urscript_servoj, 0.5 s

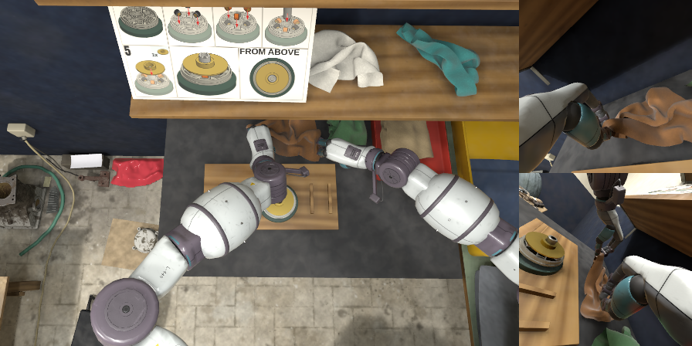R joints 102 13 -91 70 97 -25 -35, 851 242 97, 27 29 -92, 19 92 34, 0, tips 21 54 151, 30 67 154, 6 65 153. L joints 125 60 -121 99 32 -56 95, 835 452 113, 22 12 -97, -86 -45 -25, 0, tips 21 -49 151, 29 -67 154, 5 -65 152. Torso joints 452. Base. Camera 458 383 1209, 25 5 -97, 19 -98 0
servoj([1.7802, 0.2262, -1.5910, 1.2201, 1.6956, -0.4319, -0.6088]) # right
rq_move(255) # right
set_thumb([0.021, 0.054, 0.151]) # right
set_index([0.030, 0.067, 0.154]) # right
set_middle([0.006, 0.065, 0.153]) # right
servoj([2.1767, 1.0476, -2.1135, 1.7258, 0.5628, -0.9841, 1.6629]) # left
rq_move(255) # left
set_thumb([0.021, -0.049, 0.151]) # left
set_index([0.029, -0.067, 0.154]) # left
set_middle([0.005, -0.065, 0.152]) # left
set_torso([0.452])
set_base([0.000, 0.000, 0.0000])

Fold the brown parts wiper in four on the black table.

servoj([1.7852, 0.2507, -1.5996, 1.2592, 1.6629, -0.4053, -0.5464]) # right
set_thumb([0.023, 0.065, 0.148]) # right
set_index([0.029, 0.055, 0.151]) # right
set_middle([0.006, 0.059, 0.152]) # right
servoj([2.1879, 1.0671, -2.1152, 1.7529, 0.5509, -0.9790, 1.6503]) # left
set_thumb([0.024, -0.065, 0.146]) # left
set_index([0.029, -0.056, 0.149]) # left
set_middle([0.006, -0.061, 0.151]) # left
